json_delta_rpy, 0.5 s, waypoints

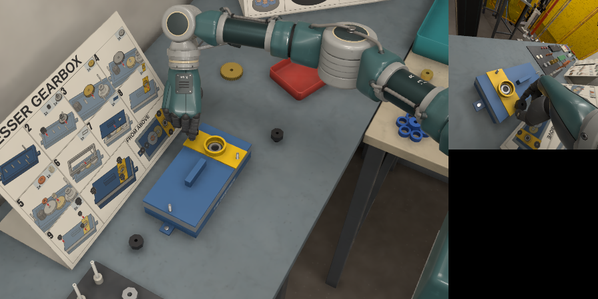R 621 -167 82, 0 2 -100, -50 87 1, 12, tips 14 28 124, 15 65 126, 7 45 63, -10 43 56, -22 42 51. Base. Camera 171 486 1043, 30 -53 -79, -87 -50 0

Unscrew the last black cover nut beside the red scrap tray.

{"arm": {"position": {"x": -6.0, "y": -8.5, "z": 21.5}, "rotation": {"roll": -0.6, "pitch": 0.1, "yaw": -4.0}, "grip": 0.00, "thumb": {"thumb_x": 0.3, "thumb_y": 13.2, "thumb_z": -3.2}, "index": {"index_x": 2.1, "index_y": -13.2, "index_z": -3.6}, "middle": {"middle_x": 0.0, "middle_y": 0.1, "middle_z": 0.0}, "ring": {"ring_x": -0.3, "ring_y": -0.5, "ring_z": 0.5}, "little": {"little_x": 0.6, "little_y": 0.2, "little_z": 0.7}}, "base": {"forward": 0.0, "left": 0.1, "turn_left": 0.0}}
